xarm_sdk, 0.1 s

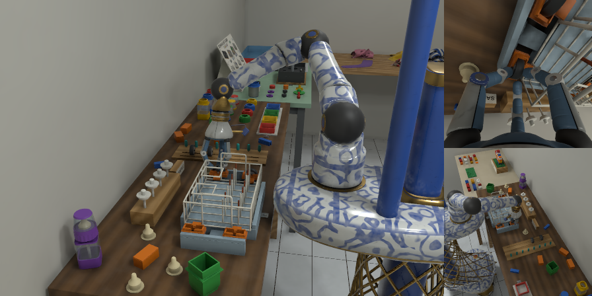R 438 -103 73, 1 26 -97, 5 96 26, 21, tips 0 -19 147, 15 9 147, -17 8 146. Base. Camera 122 1087 686, 22 -89 -41, -97 -24 -1
arm.set_servo_cartesian([438.0, -102.5, 72.6, 165.0, -0.2, 177.0])
arm.set_gripper_position(124)
arm.move_thumb(0.0, -19.3, 147.2)
arm.move_index(14.5, 9.5, 146.6)
arm.move_middle(-16.6, 8.3, 145.9)
base.move(0.0, 0.0, 0.0)

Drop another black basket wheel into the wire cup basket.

arm.set_servo_cartesian([437.9, -102.6, 72.3, 165.0, -0.2, 177.0])
arm.set_gripper_position(199)
arm.move_thumb(0.0, -26.3, 147.2)
arm.move_index(22.5, 13.5, 146.6)
arm.move_middle(-23.6, 12.3, 146.9)
